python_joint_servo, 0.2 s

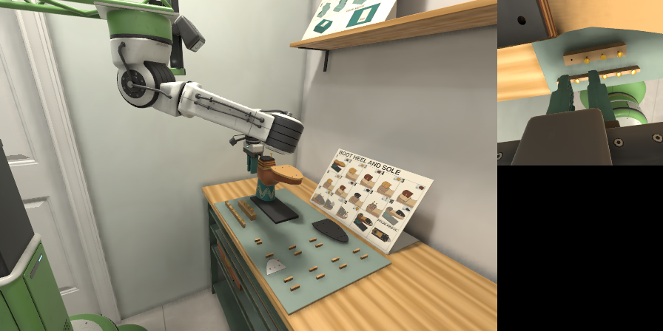R joints 39 73 -103 128 69 -90 92, 719 143 1003, 0 1 -100, 0 -100 -1, 21. Torso joints 555. Base. Camera 286 -680 1365, 42 84 -35, 90 -44 2
arm.servo_j([0.672, 1.273, -1.804, 2.236, 1.196, -1.566, 1.602])
arm.gripper.move(0.021)
torso.move(0.555)
base.move(0.000, 0.000, 0.000)

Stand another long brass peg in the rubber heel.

arm.servo_j([0.698, 1.191, -1.951, 2.209, 1.047, -1.509, 1.604])
